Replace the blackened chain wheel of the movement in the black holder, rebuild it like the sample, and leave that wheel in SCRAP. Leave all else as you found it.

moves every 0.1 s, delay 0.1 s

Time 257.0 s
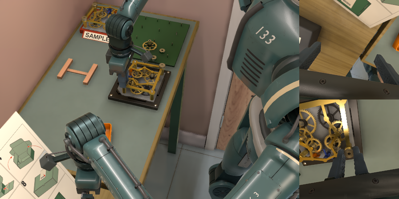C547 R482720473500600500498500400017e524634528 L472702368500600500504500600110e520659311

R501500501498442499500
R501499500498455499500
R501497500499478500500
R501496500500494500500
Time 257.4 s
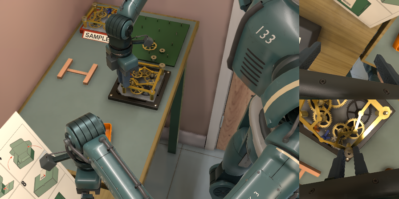C547 R482720473500600500562500421017e523633528 L472702368500600500504500600110e520658311

hold
hold
hold
R500495500
R500491502500504500500
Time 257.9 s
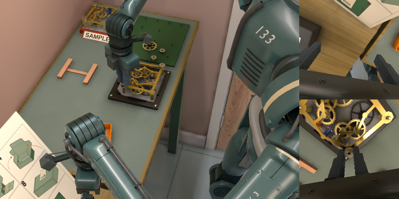C547 R482719474500600500566500425017e524633529 L472702368500600500504500600110e520658311

R501489512501524500500e508491509
R502489525501545500500
R503492538501554500500
R504495548501555500500
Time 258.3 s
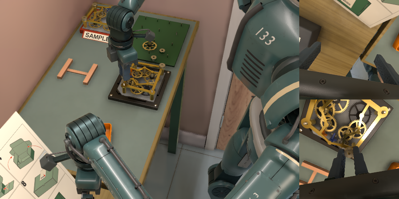C547 R482714481500600500527500404017e531630535 L472703368500600500504500600110e520659311

R505499553501556499500
R504502554501556499500e531498519
R504505553502556499500e528499515
R504507553502555500500e527501513
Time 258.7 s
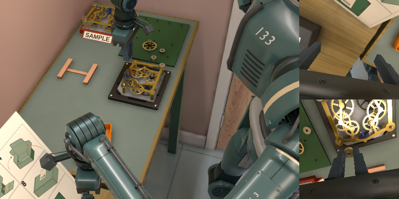C547 R485714504501600499447500415017e545630543 L472702368500600500504500600110e520659311

R505511553502556500500e523503510
R504514551501556499500e518503507
R503520546501556499500e511503504
R503524540502556500500
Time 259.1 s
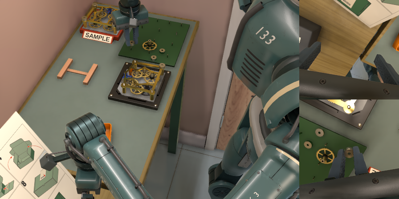C547 R487720527501600499402500482017e553632546 L472702368500600500504500600110e520659311

R502525527502555499500
R501522514501552499500
R500517505501532500500
R500510501501512500500
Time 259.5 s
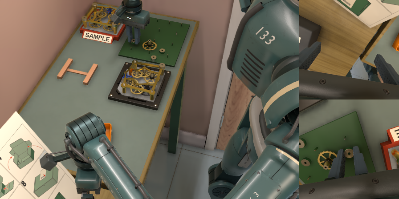C547 R489730537500600499417501556017e552635546 L472702368500600500504500600110e520659311

R500504499
hold
hold
R501502500500499500511
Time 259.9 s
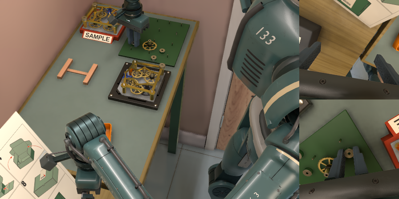C547 R488731537500600500420500560017e551635546 L472702368500600500504500600110e520659311

hold
hold
hold
R500496499
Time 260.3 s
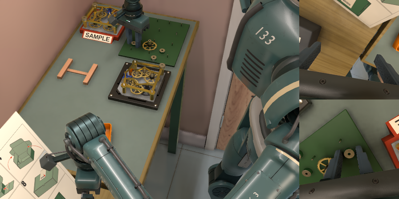C547 R489732537500600500420500559028e551635546 L472702368500600500504500600110e520659311

R500490499
R501483497500512500500
R503477493500533500500
R509474484501547499500e513491505
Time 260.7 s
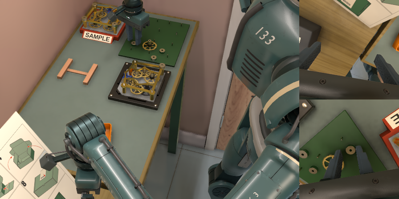C547 R489725536499600500435500576028e555633547 L472702368500600500504500600110e520659311

R517475473501551499500e514491505
R521479465501551499500
R523484463501551499500
R523488462501550499500
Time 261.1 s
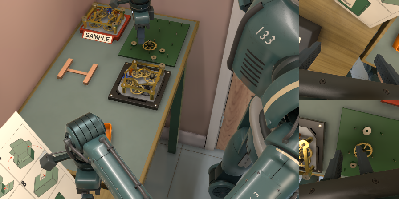C547 R496716524499600500494500600028e560630548 L472702368500600500504500600110e520659311

R524492461501550499500
R524495461501550499500
R523498463501550499500
R522500465501549499500
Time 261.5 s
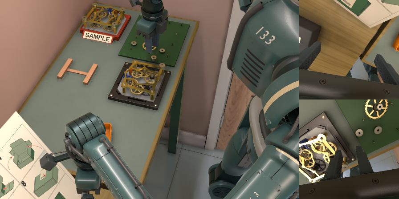C547 R505713507499600501563500578028e563631549 L472702368500600500504500600110e520659311

R518504471501551500500e490501498
R513507479501552500500e490502497
R506506489500536500500e495502499
R503503496500515499500e496500499
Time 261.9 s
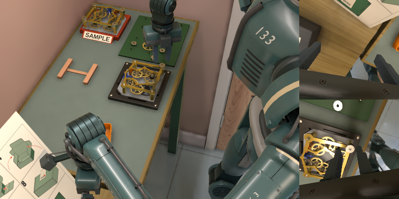C547 R512716495499600501599500513028e558632548 L472702368500600500504500600110e520659311

Re498498500
hold
hold
R499506501
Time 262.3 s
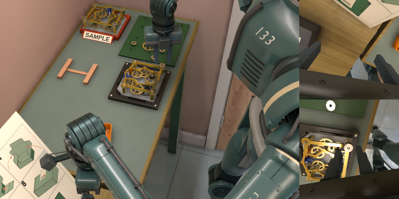C547 R512716495500600501599500510028e558632548 L472702368500600500504500600110e520659311

R499512502
R500512501
R500509500
R500506500
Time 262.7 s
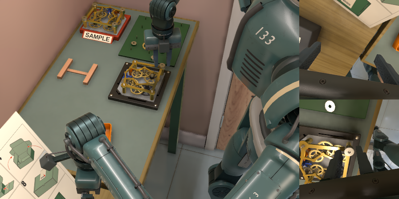C547 R512720495500600501599500510028e556633547 L472702368500600500504500600110e520659311

R500504500500500501471
hold
R501500500
hold
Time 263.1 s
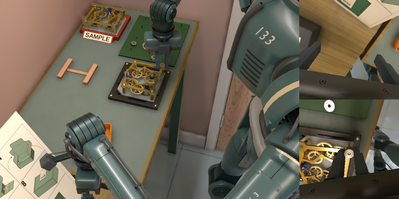C547 R512721495499600501599501510018e556633547 L472702368500600500504500600110e520659311

R500499500500496500500
R500499500499476500500
R500499500498453500500
R500499500498442500500
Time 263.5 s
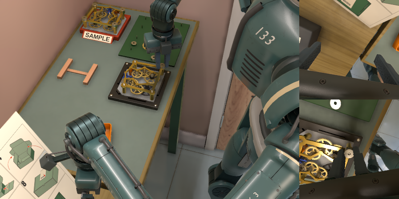C547 R512721495499600500590500544017e557633547 L472702368500600500504500600110e520659311

R500499500499440500500
R500499500499439500500e499496501
R500500500498439500500
R500500500498440500500
